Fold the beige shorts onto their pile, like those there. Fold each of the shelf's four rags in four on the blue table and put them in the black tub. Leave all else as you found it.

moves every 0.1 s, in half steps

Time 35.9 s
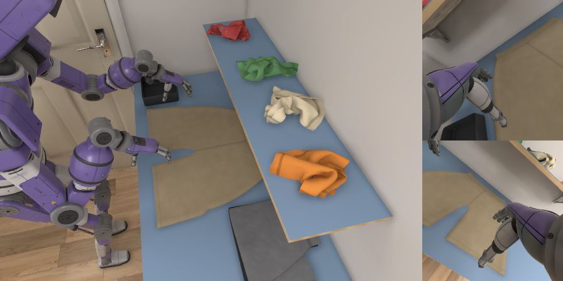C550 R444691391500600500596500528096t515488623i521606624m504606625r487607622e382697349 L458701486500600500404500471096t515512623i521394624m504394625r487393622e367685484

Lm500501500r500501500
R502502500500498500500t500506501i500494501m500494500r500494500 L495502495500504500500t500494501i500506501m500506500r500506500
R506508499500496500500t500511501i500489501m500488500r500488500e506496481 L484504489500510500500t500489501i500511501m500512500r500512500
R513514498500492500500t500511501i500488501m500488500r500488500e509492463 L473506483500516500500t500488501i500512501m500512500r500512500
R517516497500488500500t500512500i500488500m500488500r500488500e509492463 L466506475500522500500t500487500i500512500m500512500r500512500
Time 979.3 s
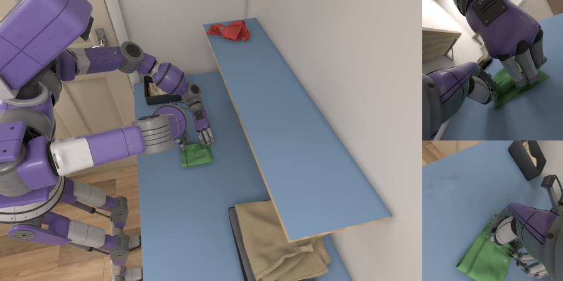C550 R466729434529591471477536591003t517543623i523556623m504565625r488568622e461632367 L489729442526592470478536591001t517456623i524445624m504436625r488432622e418648482

hold
hold
Rt501498500i498496500
Rt499479501
Rt499477501i498496500
Rt498476501i499500501
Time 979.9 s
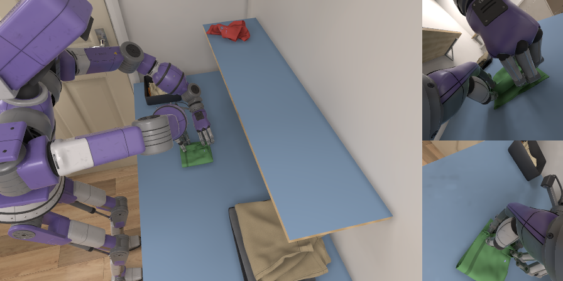C550 R466729434529591471477535591016t516527624i521553623m504565625r488568622e461632367 L489729442526592470478536591001t517456623i524445624m504436625r488432622e418648482

Ri500502502
Ri500503502
Ri500501501
hold
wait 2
Lt499503501i497506497m500495500r500494500
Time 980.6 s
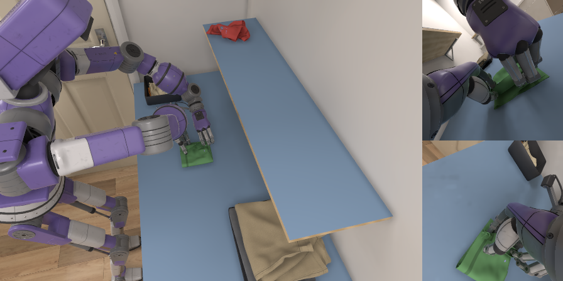C550 R466729434529591471477535591032t514513625i521555626m504565625r488568622e461632367 L489729442526592470478536591001t517456623i524445624m504435625r488432622e418648482

Li498492500m500490500r500489500
Li498491500m500490500
Li498489501m500491500
Li499487502
Li499487501
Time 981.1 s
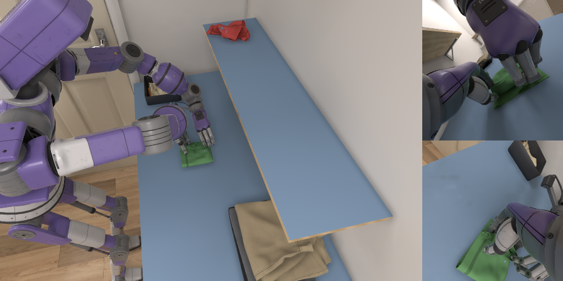C550 R466729434529591471477535591032t514513625i521555626m504565625r488568622e461632367 L489729442526592470478536591017t516459624i521431625m504422626r487422622e418648482

Li500489501
hold
hold
hold
R500498500502500502500t501510500i500512500m500506500r500503500 L500498500502500502500t499513501i500507500m500508500r500508500
R500496498506500503500t501504500i500521500m500511500r500509500e508508481 L500498500506500503500t499523501i500502500m500503500r500503500
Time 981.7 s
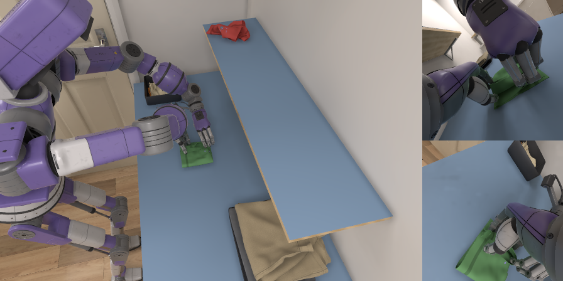C550 R466728434528592472477534591032t515517625i521561626m504568625r488569622e461632367 L489728442525592471477535591024t516465625i521426626m504426626r487425622e418647482

R501494496509500506500t501497500i500520500m500516500r500512500e512514470 L500496498508500501500t499522500i500499500m500499500r500499500
R503494494511500508500i500516500r500511500 L500496500509500504500m500496500r500496500
R503494494513502508500m500506500e513516466 L500494500511500504500
R503496494513502508500 L500494498511500504500
R503498493515502509500e510522459 L500496500513500505500
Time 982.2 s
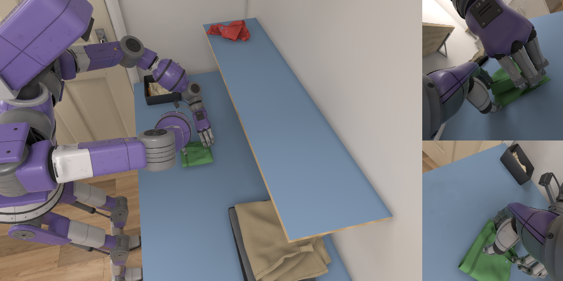C550 R466727433521596483476522594054t515512625i521581626m504582625r488582622e464635358 L489727443522596481476525594045t515483624i521423626m504423626r487423622e419642483

R505496493515502509500e506524456 L500496500513500505500
R504500491514500511500 L500498500511500504500
R504500491514500511500 L500498500511500504500
R504502489512502510500 L500500500513502507500
R504502491513502508500 L500498500513500505500
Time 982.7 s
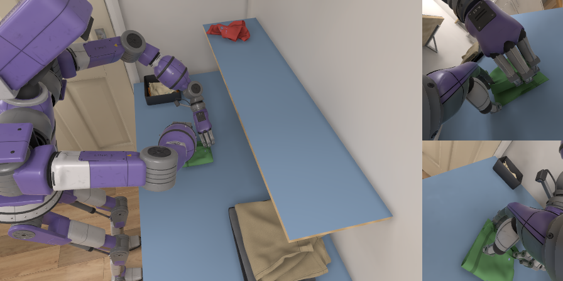C550 R467727431511599495476507597054t515512625i521582626m504582625r488582622e465641347 L489727443518598492476512596045t515483624i521423626m504423626r487423622e422636482

R503506493513500508500 L500498500511500504500
R503506494513500508500 L500498500509500504500
R503508496509500506500 L500500500507500503500
R502506498507500503500 L500500500506500503500
R500504500 L500500500
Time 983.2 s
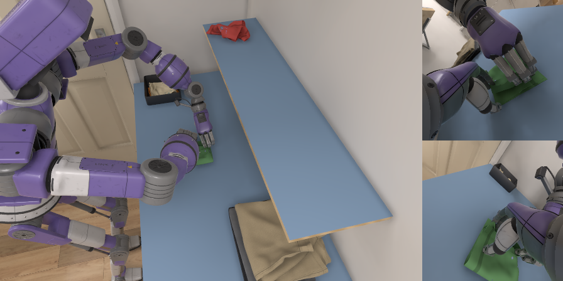C550 R468729431506600504476497597054t515512625i521582626m504582625r488582622e464647341 L489727443515599500475504597045t515483624i521423626m504423626r487423622e425632481

L502500500502500500500
L500500500
hold
hold
R499500504 L500500502
R499500508 L499500504
